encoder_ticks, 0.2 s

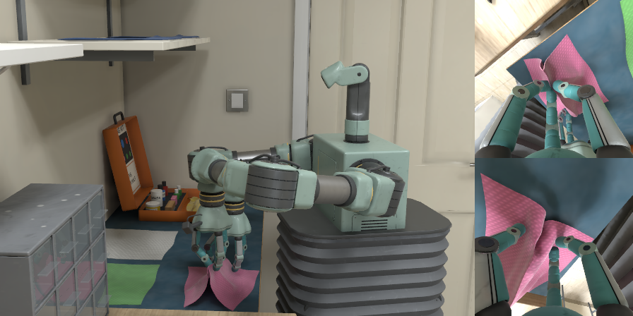R joints 85 12 -86 119 -132 116 84, 358 10 29, 0 0 -100, -96 29 0, 38, tips 0 -58 147, 10 6 147, -10 6 146. L joints 105 37 -100 117 -111 102 31, 428 147 93, -1 1 -100, 96 -27 -1, 4, tips 0 7 146, 7 -9 147, -7 -9 147. Torso joints 313. Base. Camera 582 1488 643, -15 -97 -21, -99 16 0
3014,2189,1065,3400,545,3371,3006,38,0,-58,147,10,6,147,-10,6,146,3248,2465,913,3378,789,3207,2406,4,0,7,146,7,-9,147,-7,-9,147,313,0,0,2048

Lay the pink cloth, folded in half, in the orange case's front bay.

3006,2187,1057,3402,531,3366,3017,38,0,-57,147,10,6,147,-10,6,146,3248,2465,913,3378,789,3207,2406,0,0,-3,140,6,-4,145,-5,-3,145,313,0,0,2048
